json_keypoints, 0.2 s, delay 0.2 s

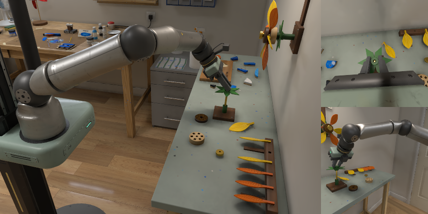R 642 384 142, 64 0 -77, 0 -100 0, 22. Camera 638 -639 658, -23 82 -53, 97 26 -1
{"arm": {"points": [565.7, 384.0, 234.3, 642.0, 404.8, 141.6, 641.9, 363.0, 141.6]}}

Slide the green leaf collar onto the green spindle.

{"arm": {"points": [566.1, 384.3, 185.5, 642.3, 394.6, 92.8, 642.2, 373.8, 92.8]}}
